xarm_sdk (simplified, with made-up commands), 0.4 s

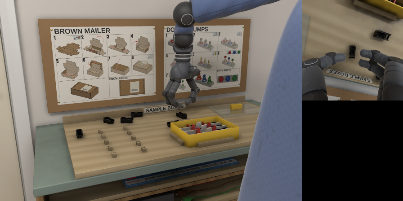R 798 -137 68, -1 1 -100, -18 98 1, 34, tips 0 -29 159, 15 28 160, -15 28 160. Base. Camera -125 426 364, 88 -41 -25, -42 -91 -1
arm.set_servo_cartesian([798.1, -137.1, 67.9, 179.5, -0.5, -169.8])
arm.set_gripper_position(192)
arm.move_thumb(0.0, -29.3, 158.9)
arm.move_index(15.2, 27.7, 160.1)
arm.move_middle(-15.2, 27.6, 160.2)
base.move(0.0, 0.0, 0.0)

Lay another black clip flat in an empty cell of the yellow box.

arm.set_servo_cartesian([804.2, -138.3, 43.5, 179.4, -0.1, -171.8])
arm.set_gripper_position(193)
arm.move_thumb(0.0, -29.2, 158.9)
arm.move_index(15.2, 28.0, 160.0)
arm.move_middle(-15.2, 27.9, 160.1)
base.move(-0.1, 0.2, 0.0)
